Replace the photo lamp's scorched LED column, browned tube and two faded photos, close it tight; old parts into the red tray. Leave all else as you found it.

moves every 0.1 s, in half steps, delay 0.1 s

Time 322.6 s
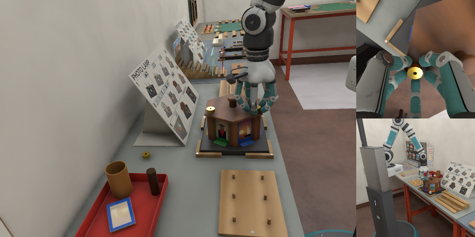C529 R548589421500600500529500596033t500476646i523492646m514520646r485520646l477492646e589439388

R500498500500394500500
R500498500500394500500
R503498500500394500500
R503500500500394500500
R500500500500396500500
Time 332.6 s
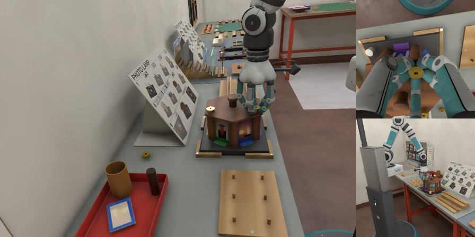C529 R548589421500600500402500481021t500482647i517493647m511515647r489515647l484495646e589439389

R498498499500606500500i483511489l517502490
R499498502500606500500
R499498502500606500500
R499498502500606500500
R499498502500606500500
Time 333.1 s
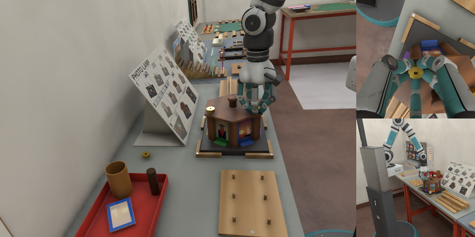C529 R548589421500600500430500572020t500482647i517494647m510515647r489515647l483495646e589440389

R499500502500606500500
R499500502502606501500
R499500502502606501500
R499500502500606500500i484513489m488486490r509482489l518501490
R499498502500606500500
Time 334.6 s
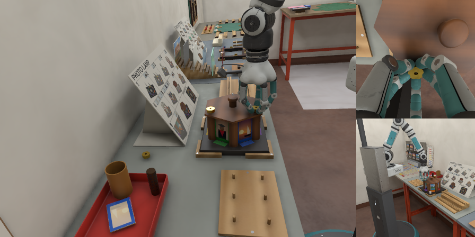C529 R548590421500600500593500536019t500483646i516492646m512513646r490515647l483497646e589440389

R500498503500544500500r511473481l530493481
Ri479526480m473485481r508471481l530489482
Ri479527480m472486481r507470481l531487481
hold
Rt500510495i485511491m485491492r506485492l517499492
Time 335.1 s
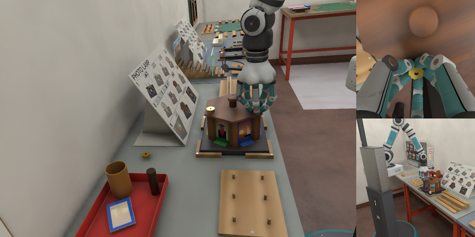C529 R548590421500600500600500499019t500484646i515490646m514512646r493517646l482499646e589440389

R502498501t500499500i499499500m501499500r501500500l500503500
Ri500495500m502499500r501501500l496507501
Rm501500500l497505500
Rt500500499i500497499m500501499r500500499l499503499
Rt500499499i500497499m500501499l499503499
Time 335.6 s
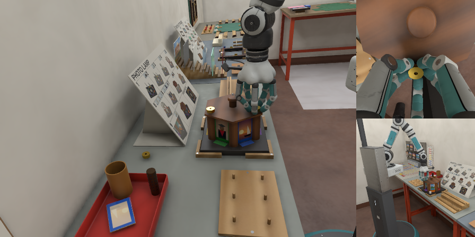C529 R548589421500600500600500498024t500481647i518493647m516512647r492519647l482493647e589440389

Rt500495499i503495499m502504499r497503499l495503499
Rt500492500i508497500m502508500r493504499l491502499
Ri507500501m501507501r492503500l491499500
Ri505502501m499505501r495501501l496497501
Rt500499500l500496501
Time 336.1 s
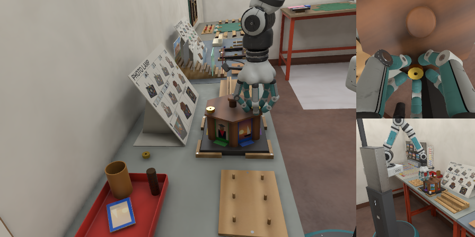C529 R548590421500600500600500498037t500474646i524490646m517519647r486522646l473495646e589440389

Rm499502500
Ri501501500r500499500
hold
hold
R502476501
R500452500500496500500
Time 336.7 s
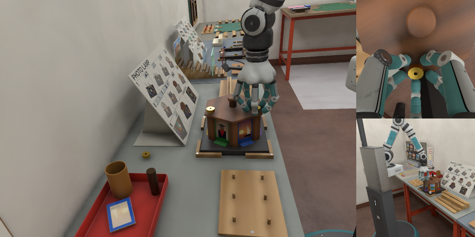C529 R548589421500600500600500498037t500473646i525492647m516522647r485522647l474492646e589440389

R498426496500482500500
R492412491500466500500
R481416486500452500500
R472432481500442500500
R456454475498440499500
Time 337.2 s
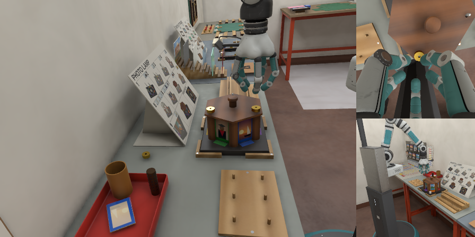C529 R545569419500600501596500526037t500473646i525492647m516522647r485522647l475492646e601434378

R445476469498440499500
R434500461498440499500
R426520455499440502500
R422536454499440502500
R417544458499440502500
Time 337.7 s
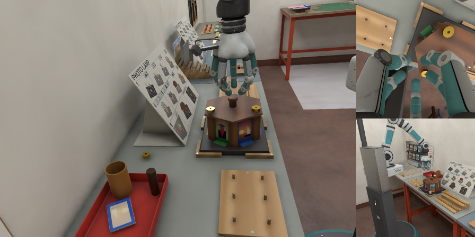C529 R528567409500600500566500575037t500473646i525492647m516522647r485522647l475492646e596435376

R413548466499440502500
R412550474499440502500
R411550486499440502500
R410550498499440502500
R410548508499440502500
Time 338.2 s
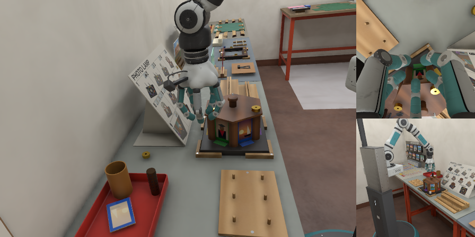C529 R503581402501600500515500599037t500473646i525492647m516522647r485522647l475492646e574445379

R409548515500440503500
R410548523500440503500
R413548530499440502500
R415546537499440502500
R417544541500440503500
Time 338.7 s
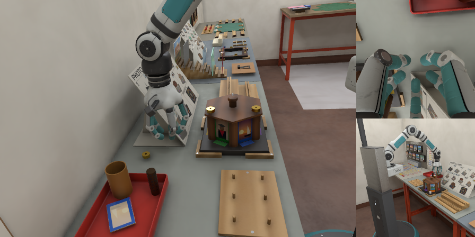C529 R478595407501600499459501591037t500473646i525492647m516522647r485522647l475492646e553463384

R420542540500440503500
R427538538502442501500
R446528529502452501500
R463518520500466503500
R483506510500482503500
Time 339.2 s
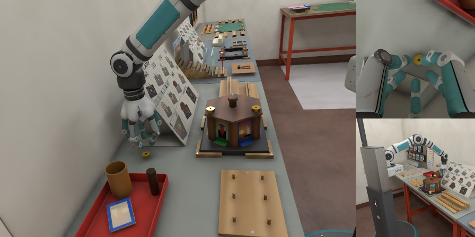C529 R459605417501600500420501560037t500473646i525492647m516522647r485522647l475492646e541486390

hold
R503498500
hold
R501502498
R501516498
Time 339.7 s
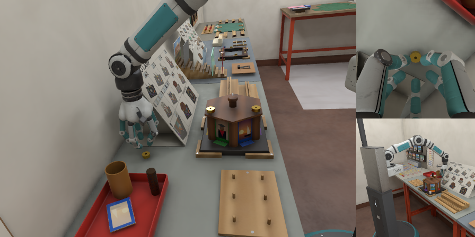C529 R458606418500600500417500556037t500473646i525492647m516522647r485522647l475492646e540489391

R503532500
R504546498
R503550500i498500500m499498500r501498500l501500500
R503542500t500504500i495502500m497496500r503495500l504501500
R503528500t500508500i492503500m495493500r505493500l508502500
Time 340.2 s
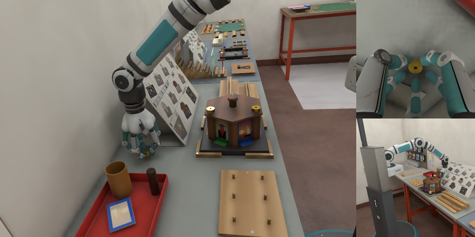C529 R458617418500600500417500556036t500473646i525492647m516521647r485521647l475492646e538495391

Rt500510501i490503500m493491500r506491500l510503500
R503502500t500509501i495502500m496495500r504495500l507502500
Rt500499500i499500499m496495499r501499499l505502500
Rt500504497i493502496m496495496r505494496l505502497
R502498497t500509494i486504492m492489492r509488492l511503493
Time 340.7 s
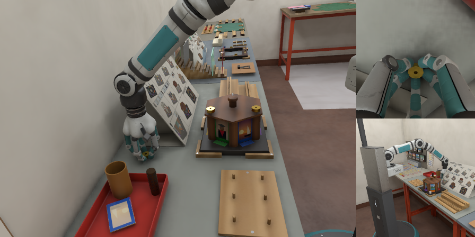C529 R458619418500600500417500556023t500480648i519494647m511515648r488516648l482494648e537498391

R504484491500496500500t500514492i481507489m489484488r512483488l517505489
R505462484500488500500i481507489m489484489r512483488l518506489
R507436468500468500500
R509416454500450500500l517505490
R513410452500438500500
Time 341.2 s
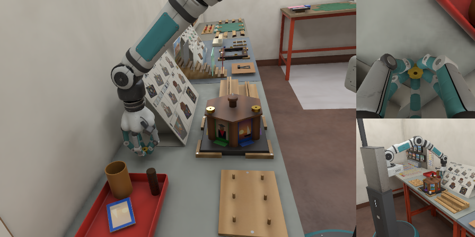C529 R459610412500600500409500541020t500482646i517494646m510514646r489515647l483495646e539491389

R523416462498434499500i483508490
R541432488498432499500
R561448515500432500500
R576464539500434500500
R585474550501434498500
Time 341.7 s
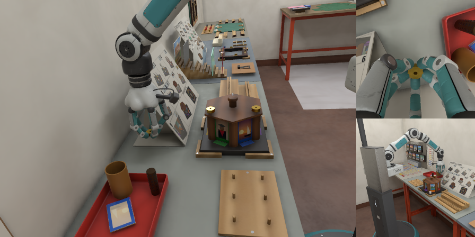C529 R469591409499600500402499480020t500482646i517494646m510514646r489514647l483495646e548471385

R587480557501432498500
R587480557498432499500
R587480557498432499500
R589478558501432498500
R589478558501432498500r513484489l518504490
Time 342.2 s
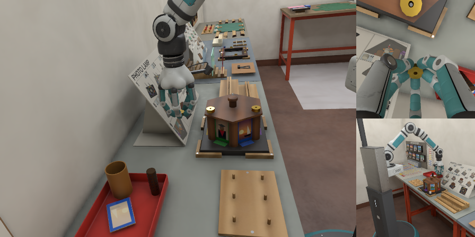C529 R493586424500600499433499425020t500482646i517494646m510514646r489514647l483495646e561458391

R588480556500432500500
R588480556500432500500
R587480557501432498500
R587480557501432498500
R587480554500432500500
